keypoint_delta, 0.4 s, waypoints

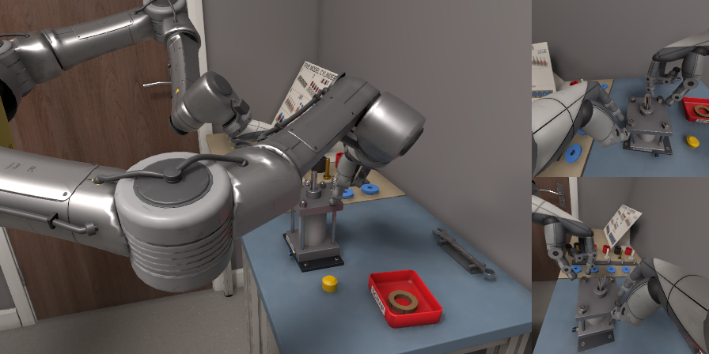R 129 352 685, -32 93 17, 30 -7 95, 11, tips 15 30 134, 16 69 135, 7 47 73, -11 44 66. L 36 352 749, 26 91 -33, -78 0 -63, 8, tips 16 -33 134, 17 -67 135, 7 -47 80, -11 -43 71. Base. Camera 500, -1 42 91, 100 2 0

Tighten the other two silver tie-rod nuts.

R511499495501500506501501496t500502500i500500500m500500507r500499505 L500500500504500503497500497t500499500i499500500m500500500r500500500 B500500500
